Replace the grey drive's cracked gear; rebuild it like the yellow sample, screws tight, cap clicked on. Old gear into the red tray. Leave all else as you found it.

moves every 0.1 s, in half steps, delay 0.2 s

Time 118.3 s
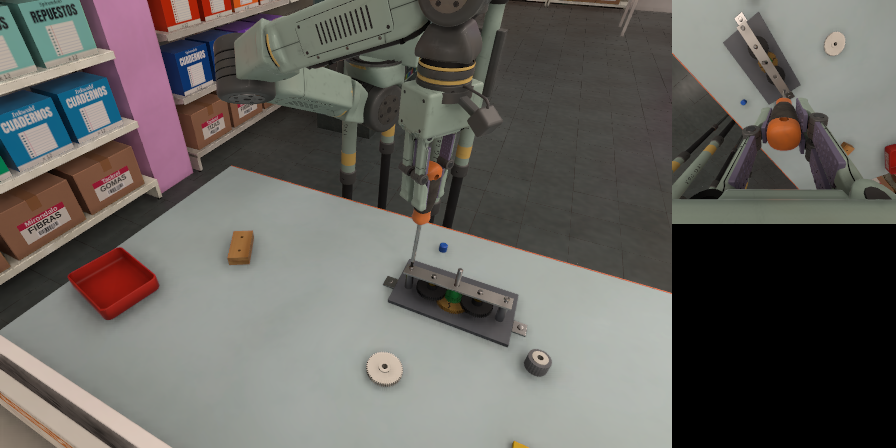C539 R531578365500600499427500432029e463553413

R501502502500376500500e498498501
R501502502500376500500e499502498
R498502501500374500500e499504498
R498502501500376500500e498498504
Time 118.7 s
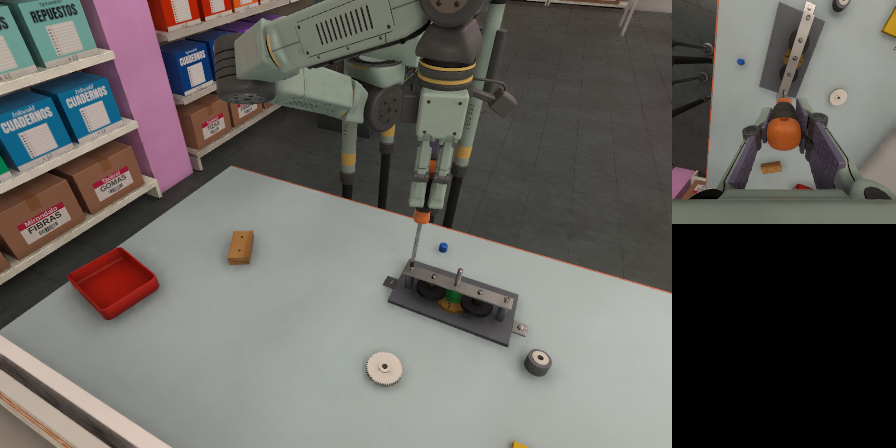C539 R532578366501600500506500400029e463553413

R498502501500376500500e497496507
R498502501498376501500e498502501
R498502501498378501500e498502501
R497502499500378500500e498502501
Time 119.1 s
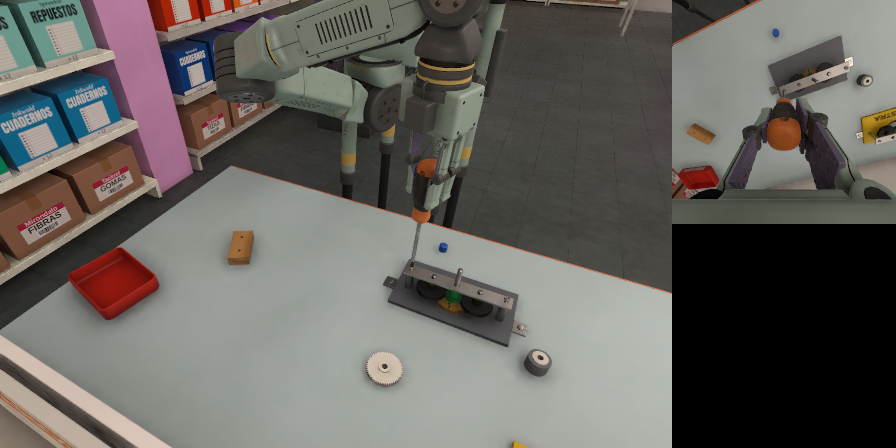C539 R531578366500600500581500442029e463553413

R497502499500374500500e498502501
R497502499500376500500e498502501
R497502499500376500500e498508497
R499502498500394500500
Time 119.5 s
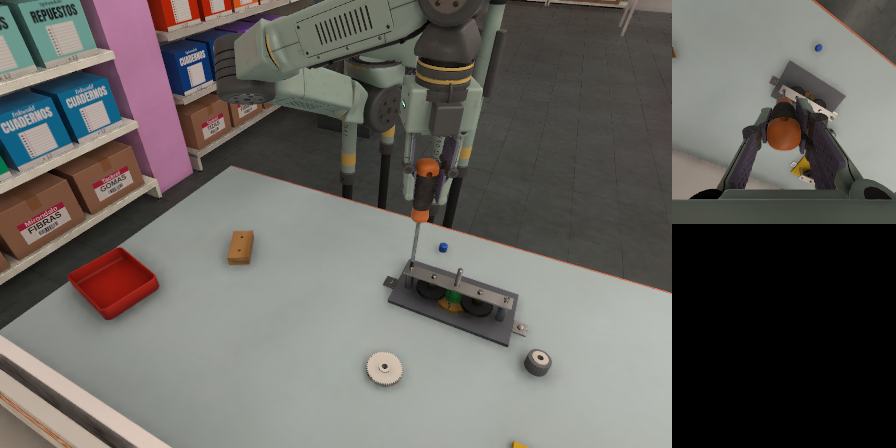C539 R531578366500600501597500525029e463553413

R499502498500442500500
R499502498500480500500
hold
hold
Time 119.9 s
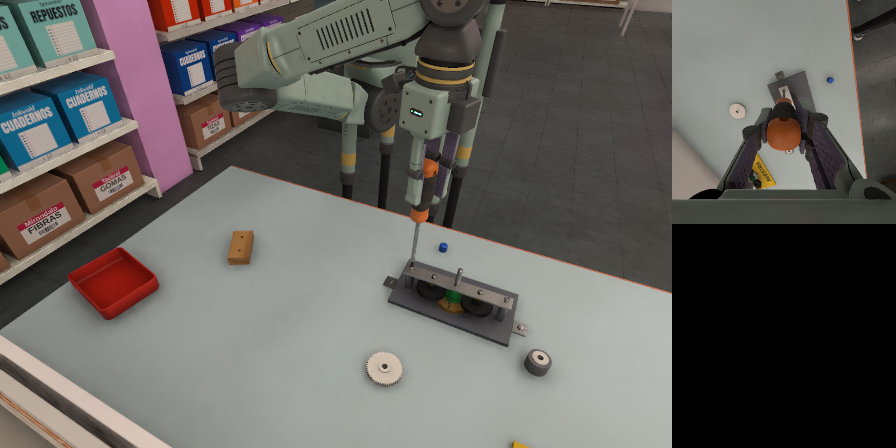C539 R531578366499600501573500568029e463556411

R500496500
R500490500500510500500
R502490499500550500500
R503494501499596498500
R501498502497620499500e499446539
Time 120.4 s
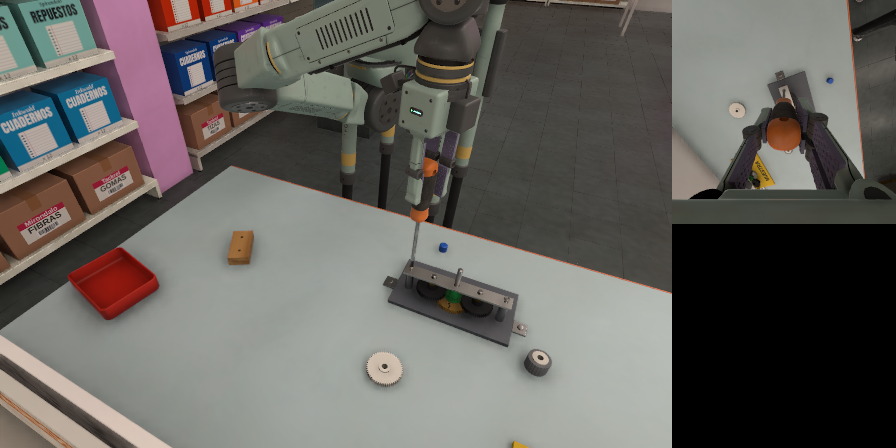C539 R530577366499600501577500564029e464554412

R501500502500624500500
R502500499500622500500e504464524
R503500498499624498500e503482512
R502500499499622498500e500494504
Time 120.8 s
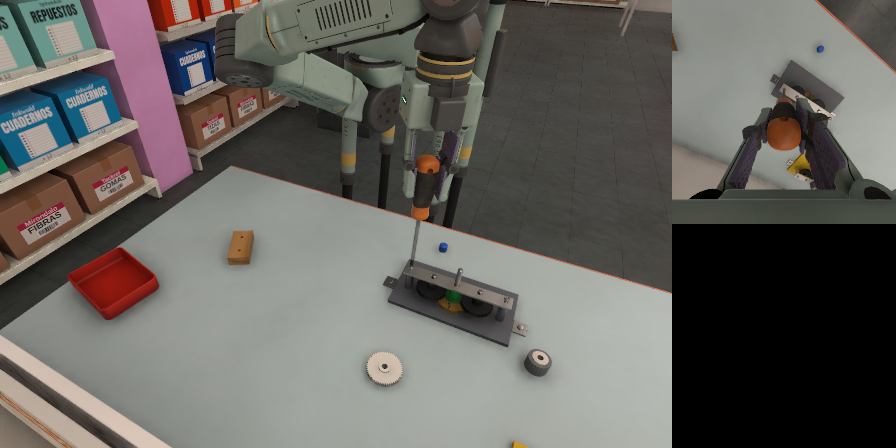C539 R531577366500600501599500486029e464544419

R502500499500626500500e499502498
R501498497500624500500e500508493
R501500497500624500500e501504497
R501500497499624498500e500500500
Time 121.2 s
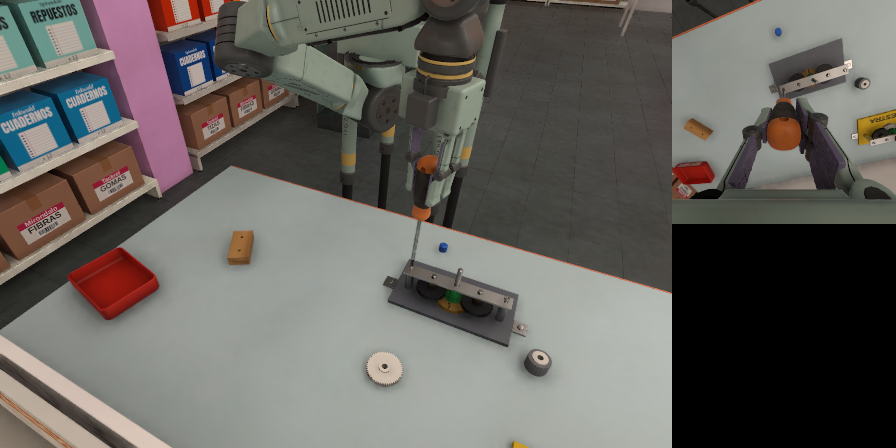C539 R531576366500600500553500415029e464544419

R501498497499624498500e499502498
R499500498500622500500e499502498
R499500498500624500500e501496502
R499500498500624500500e501498502
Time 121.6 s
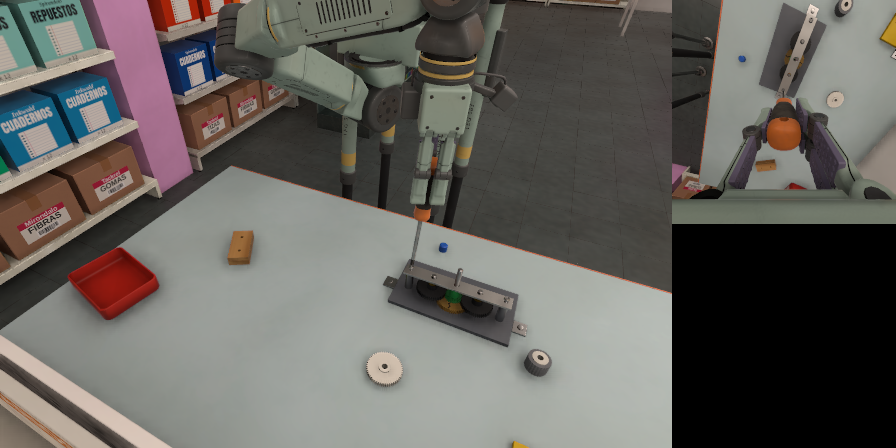C539 R531576365501600499468499405029e464544419

R499500498500622500500e499504498
R497500499500622500500e499498503
R497498499500624500500e499498503
R497498502500624500500e498502501
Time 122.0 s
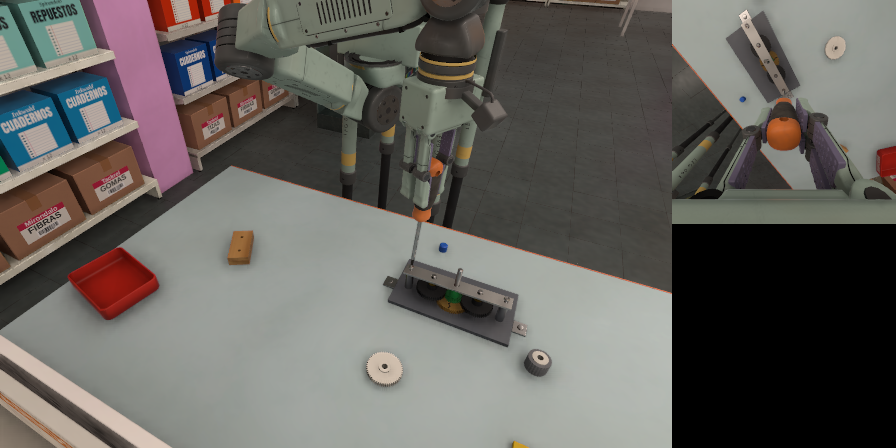C539 R531577365500600499406500465029e464544419

R498500501499624498500e498500501
R498500501500624500500e499496503
R498500501500616500500e500506496
R498506501500574500500e497514492
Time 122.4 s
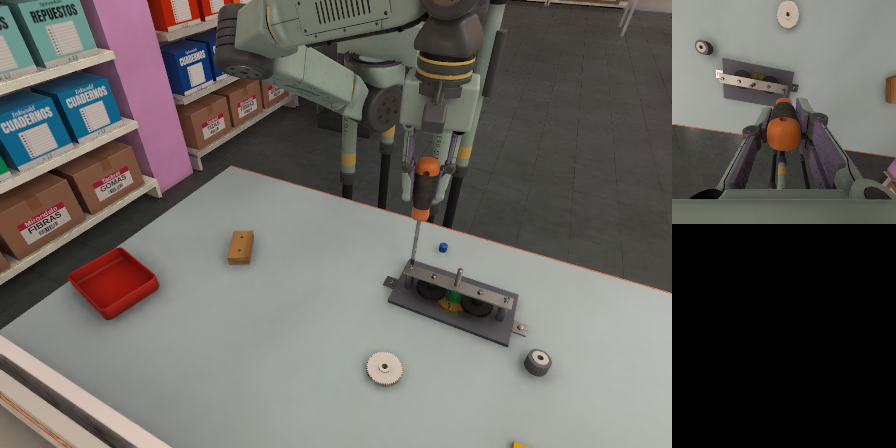C539 R531576365500600499413500550029e464544419

R500514500500524500500
R502510499500456500500
R502504499500406500500e497528481
R502502499500382500500
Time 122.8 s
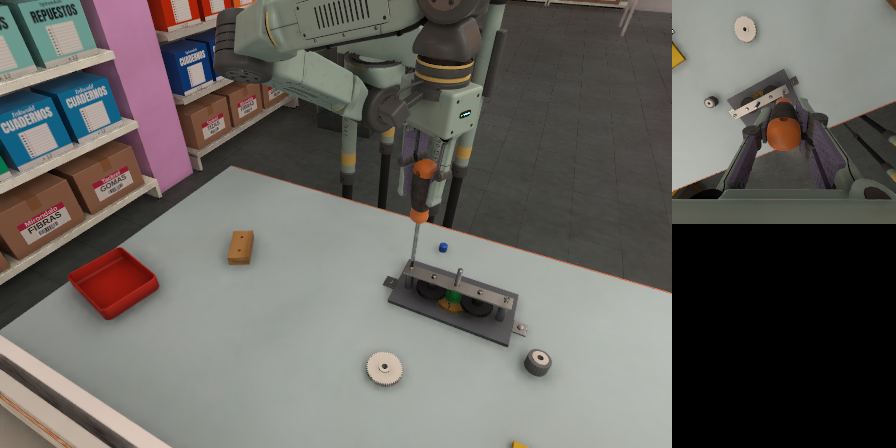C539 R530578365499600499439500579029e463547417

R502502499500376500500
R502502499500376500500e500522486
R502502499500376500500e499498503
R503502501500378500500e500500500
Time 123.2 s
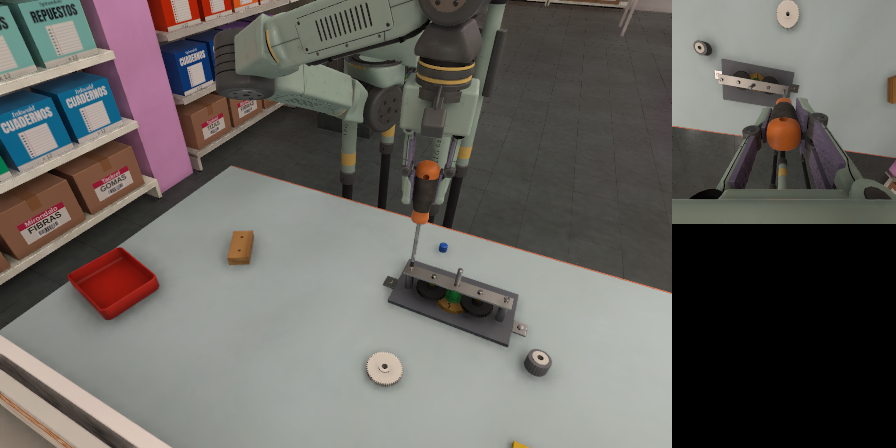C539 R531578365500600499400500508029e463553413

R503502501500374500500e501502497
R500502500501376502500e499496503
R501502502500374500500e499504498
R501502502500376500500e498502501
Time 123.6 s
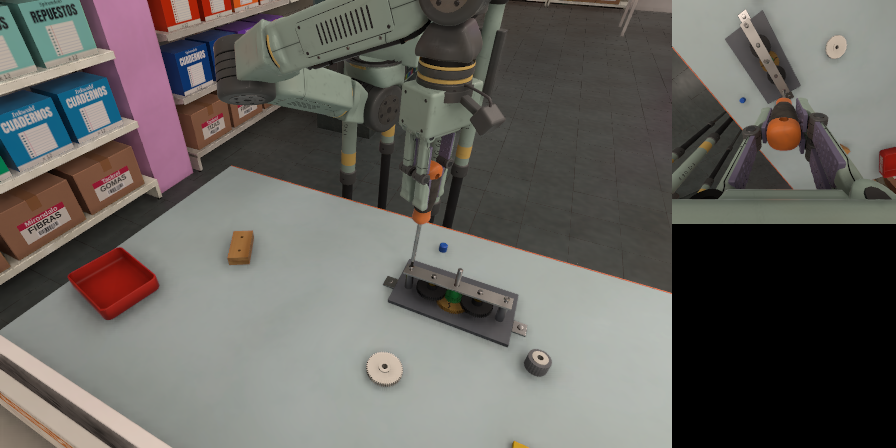C539 R531578365501600499430500429029e463553413

R501502502498378501500e499496503
R498502501498378501500e499498503
R498502501500378500500e499498503
R497502499500374500500e498500501
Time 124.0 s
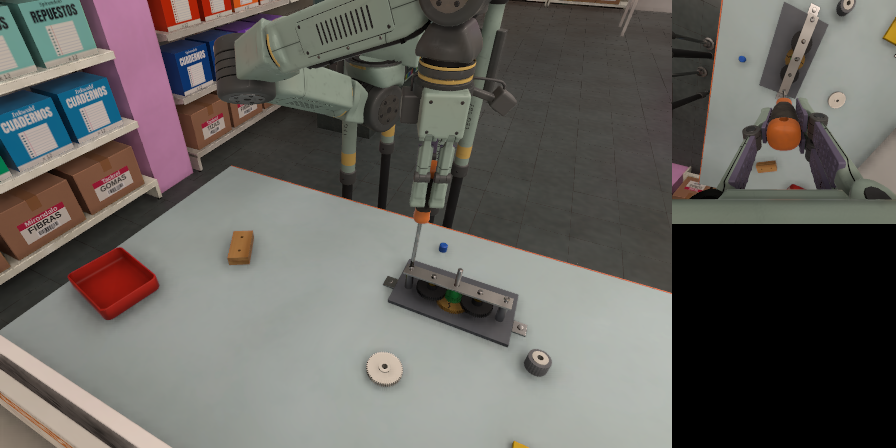C539 R532578366501600500510500401029e463553413

R498502501498378501500e499504498
R498502501498378501500e498500501
R497502499498378501500e499494506
R497502499500378500500e498502501
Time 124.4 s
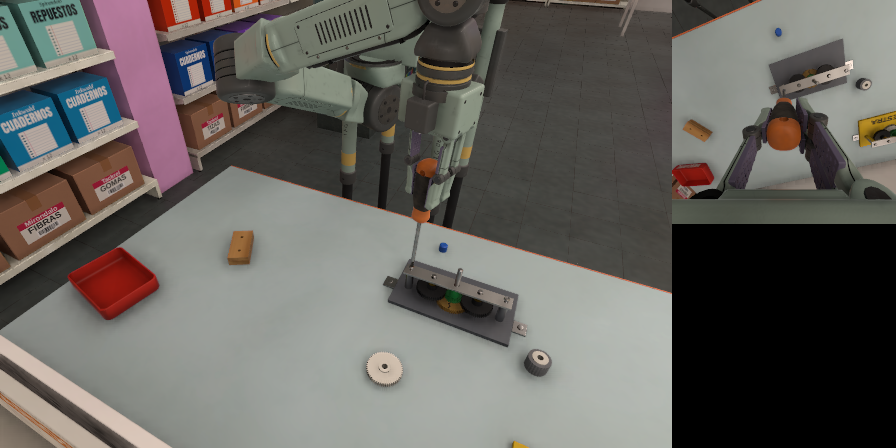C539 R531578366500600500584500445029e463553413

R497502499500376500500e498500501
R499502498500376500500e500512493
R499502498500382500500
R499502498500424500500
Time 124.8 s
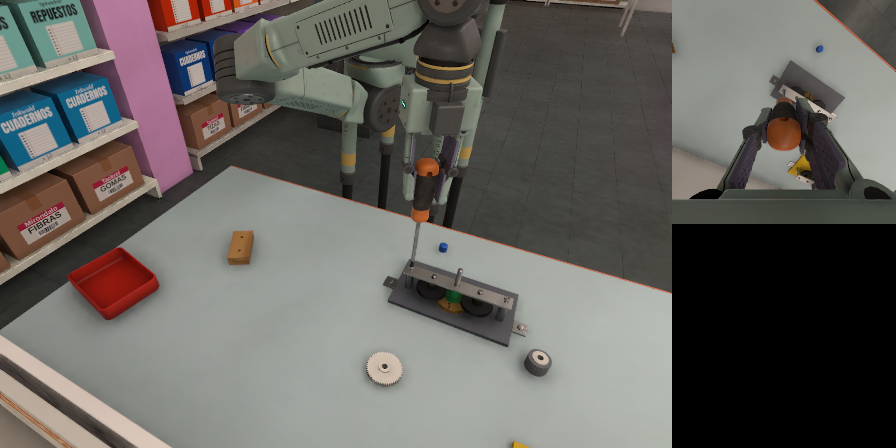C539 R531578366500600501596500529029e463553413

hold
hold
hold
R500496500
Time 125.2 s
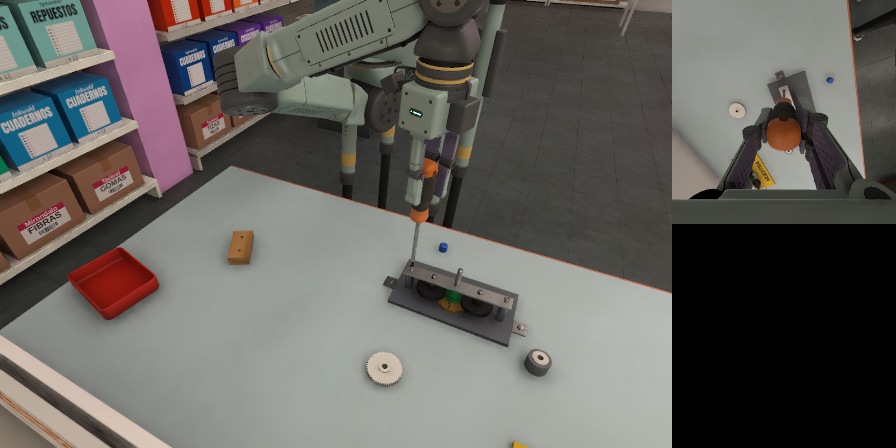C539 R530578366500600500574500568029e463557411

R500490500500508500500
R500490500500548500500
R503494501500594500500
R503498501499618498500e498448537
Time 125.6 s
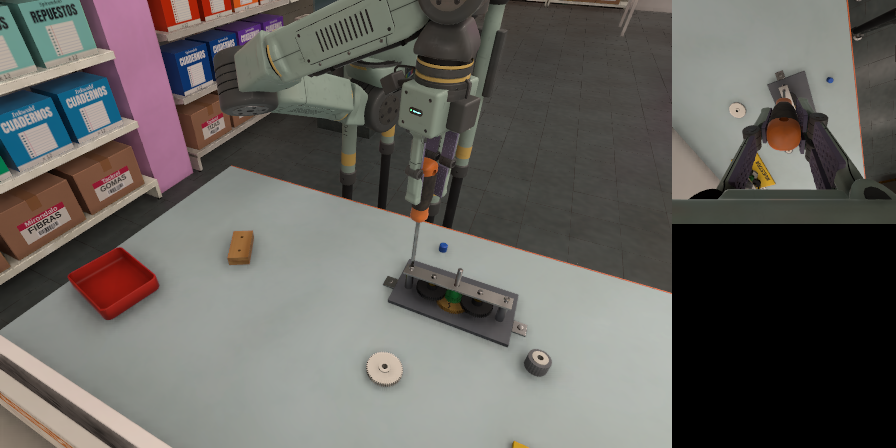C539 R530577366500600501577500564029e464555411

R503500501497624499500
R503500501500622500500e502458529
R502500499500624500500e503476515
R502500499499622498500e499496503
